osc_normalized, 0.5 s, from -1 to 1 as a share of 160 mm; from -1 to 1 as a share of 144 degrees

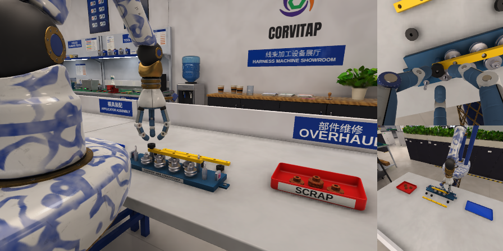R 442 95 921, 0 0 -100, -73 -68 0, 29, tips 0 -23 146, 21 10 147, -19 11 146. Base. Camera -94 -361 1111, 84 50 -22, 52 -86 0

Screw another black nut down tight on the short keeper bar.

[0.117, -0.239, 0.036, -0.001, -0.001, 0.416, 0.57, 0.000, -0.011, 0.005, 0.000, 0.000, 0.000, 0.000, 0.000, 0.000, 0.000, 0.000, 0.000]
